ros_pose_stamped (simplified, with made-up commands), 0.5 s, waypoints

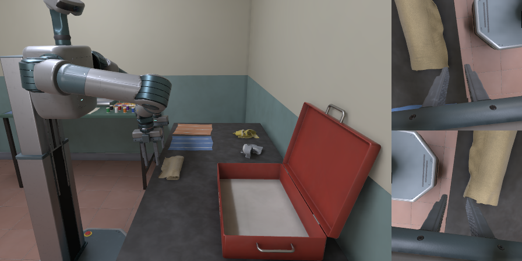R 403 -14 82, 7 5 -100, 100 0 7, 42. L 399 203 81, 7 -5 -100, -100 0 -7, 35. Base. Camera 665 -1166 625, -4 95 -31, 100 4 -1
right_pose: {position: {x: 0.4034, y: -0.0142, z: 0.0823}, orientation: {x: 0.706, y: 0.707, z: 0.042, w: 0.008}}
right_gripper: {position: 0.0417}
left_pose: {position: {x: 0.3995, y: 0.2030, z: 0.0810}, orientation: {x: -0.706, y: 0.707, z: -0.041, w: 0.006}}
left_gripper: {position: 0.0348}
base: {forward: 0.0000, left: 0.0000, turn_left: 0.000}

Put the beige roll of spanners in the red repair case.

right_pose: {position: {x: 0.4853, y: -0.0149, z: 0.0696}, orientation: {x: 0.707, y: 0.707, z: 0.013, w: -0.009}}
right_gripper: {position: 0.0883}
left_pose: {position: {x: 0.4851, y: 0.1926, z: 0.0685}, orientation: {x: -0.707, y: 0.707, z: -0.015, w: -0.012}}
left_gripper: {position: 0.0879}
base: {forward: -0.0001, left: 0.0002, turn_left: 0.000}
